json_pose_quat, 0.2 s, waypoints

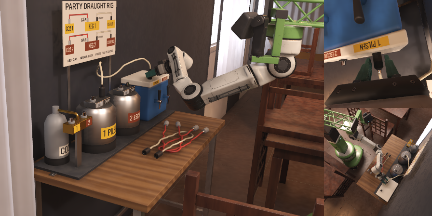R 918 -419 259, 80 -41 -45, 46 89 0, 38. Camera 590 1581 696, 12 -95 -29, -99 -14 6
{"arm": {"position": [0.918, -0.419, 0.259], "rotation": [0.512, 0.201, 0.826, -0.123], "gripper": 0.038}}

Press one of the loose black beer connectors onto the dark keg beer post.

{"arm": {"position": [0.891, -0.398, 0.272], "rotation": [0.511, 0.205, 0.826, -0.122]}}
